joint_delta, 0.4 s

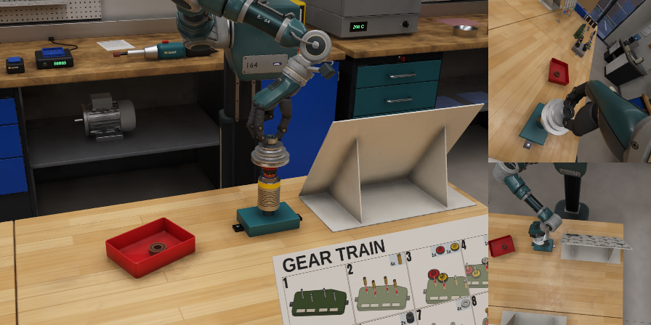R joints 121 13 -125 91 102 -98 148, 542 -79 1088, 1 0 -100, 10 -100 0, 23, tips 10 27 124, 24 64 125, 7 66 125, -10 40 60, -21 40 54. Torso joints 736. Base. Camera 1736 -422 1583, -89 21 -41, 22 97 1

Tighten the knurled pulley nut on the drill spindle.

R476473491404595444616484t513536485i497484494m498481492r500501497l500501497 B500500500
